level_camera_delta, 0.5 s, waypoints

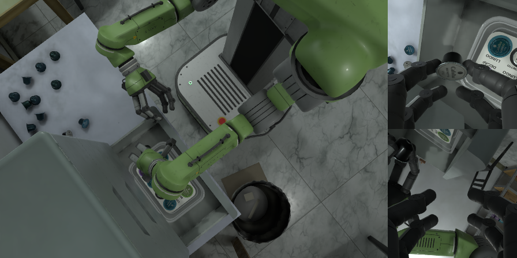R -94 1037 135, 55 31 -77, 56 55 62, 38, tips 18 -27 146, 18 27 147, -18 27 146, -18 -27 146. L -152 1068 5, -39 89 24, 72 46 -52, 23, tips 19 19 147, 18 -20 147, -18 -14 145, -18 12 145. Base. Camera 1230, 0 100 8, 100 0 0

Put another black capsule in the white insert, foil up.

R585550493529535550499t500500500i500500500m500500500r500500500 L540548400438527505485t500495499i500509498m500500500r500500500 B500500500
